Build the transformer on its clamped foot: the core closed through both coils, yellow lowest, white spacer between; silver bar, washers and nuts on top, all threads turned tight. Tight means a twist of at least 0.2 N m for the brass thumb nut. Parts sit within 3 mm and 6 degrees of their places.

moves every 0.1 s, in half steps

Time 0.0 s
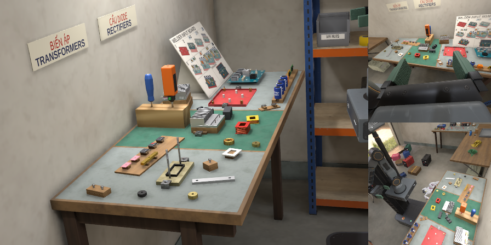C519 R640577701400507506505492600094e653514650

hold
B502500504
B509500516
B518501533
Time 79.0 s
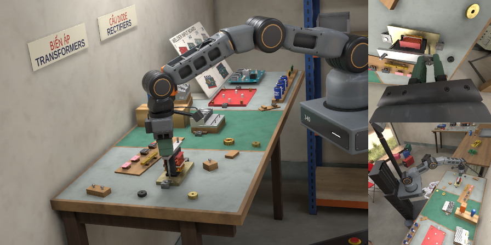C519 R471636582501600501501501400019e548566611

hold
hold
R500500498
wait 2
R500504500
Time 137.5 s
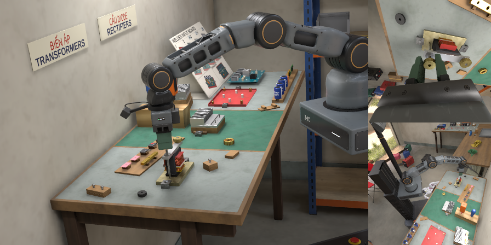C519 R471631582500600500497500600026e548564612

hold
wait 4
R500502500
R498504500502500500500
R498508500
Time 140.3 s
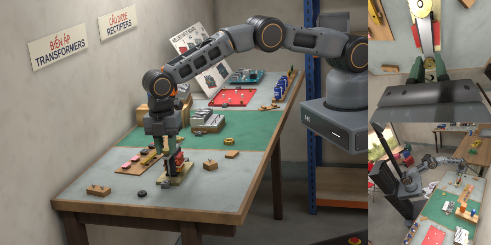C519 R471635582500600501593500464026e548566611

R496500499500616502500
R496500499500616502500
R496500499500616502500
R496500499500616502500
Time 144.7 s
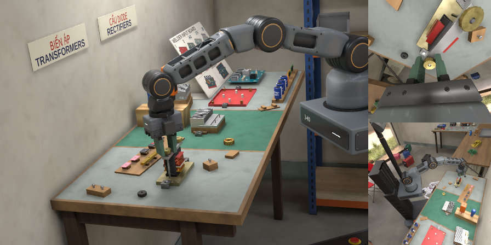C519 R471636582500600500590500544026e548566611

R498500498500616502500
R498500498500616500500
R500500498500616500500
R500500498500616502500
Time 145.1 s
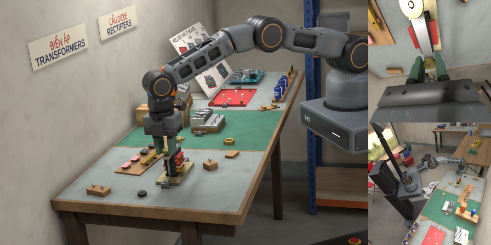C519 R471636582500600501589500455026e548566611

R500500498500616502500
R498500498500616502500
R500500498500616500500
R500500498500616500500
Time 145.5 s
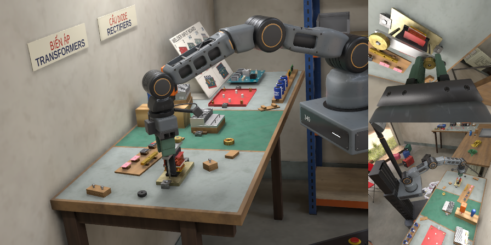C519 R471636582500600501526500404026e548566611

R500498498500616502500
R500498498500616502500
R500498498500616500500
R500498498500614500500
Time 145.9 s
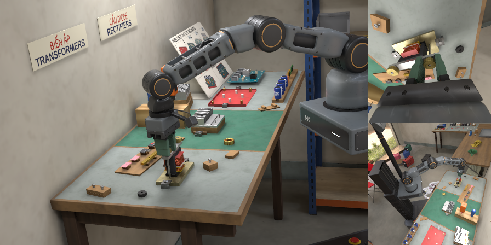C519 R471636582500600501446501416026e548566611

R500498498500614502500
R500498498500616502500
R500498498498616500500
R500498498498616500500
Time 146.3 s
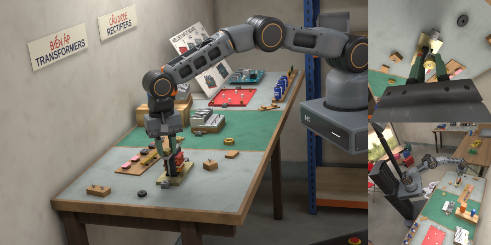C519 R471636582500600500402500483026e548566611

R500498498500614502500
R500498498500614502500
R500498498500608502522
R498500498500572500500
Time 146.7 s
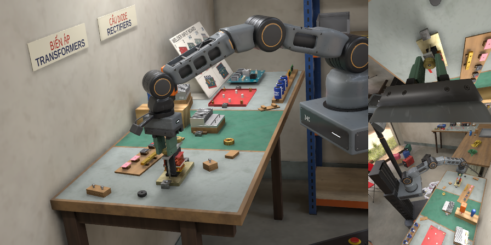C519 R471636582500600501418500557026e548566611

R498500498500524500500
R498500498500462502500
R500500498498414502500
R502500500500390500500
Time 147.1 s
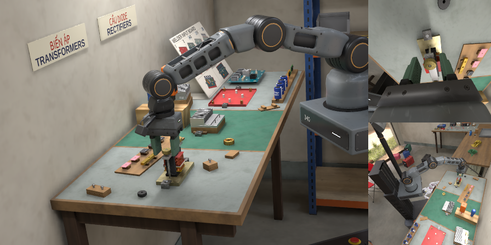C519 R471636581500600500403500525048e548566611

R500500502500386500500
R498500500500384500500
R498498500500384500500
R500498500500386500500
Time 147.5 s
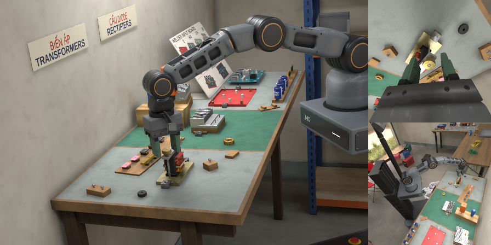C519 R471636581499600500416500445048e548565611

R500500500500386498500
R500500500502384498500
R500500500500384500500
R502500500500386500500
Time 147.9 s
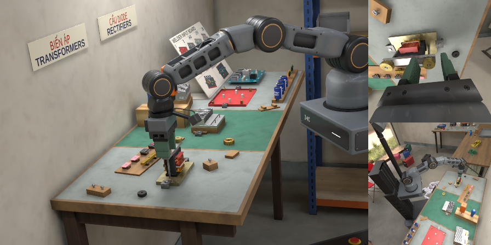C519 R471636581500600500474500403048e548566611

R500500502500386500500
R500500500500384500500
R500500500500384500500
R500500500500386500500
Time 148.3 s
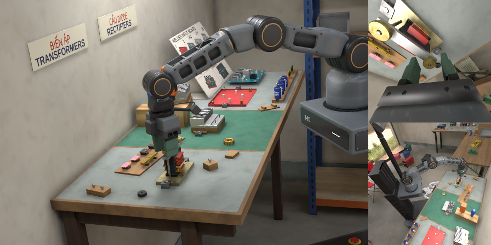C519 R471636582500600500563500422048e548566611

R500500500500386500500
R500500500500384500500
R500500500500384500500
R500500500500386500500
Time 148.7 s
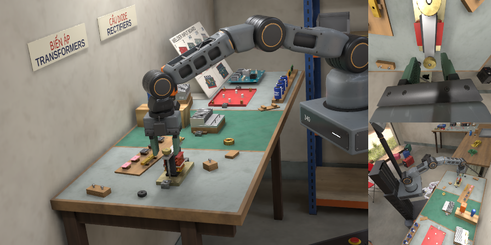C519 R471636581500600500600500494048e548566611

R500500500502386500471
R500500500502384500500
R500500500500392500500
R500500500500432500500
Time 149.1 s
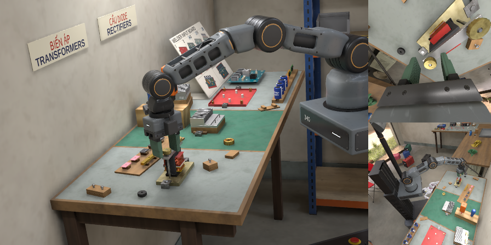C519 R471636581500600500575500566045e548566611

R500500502500474500500
R500500500
hold
hold
hold
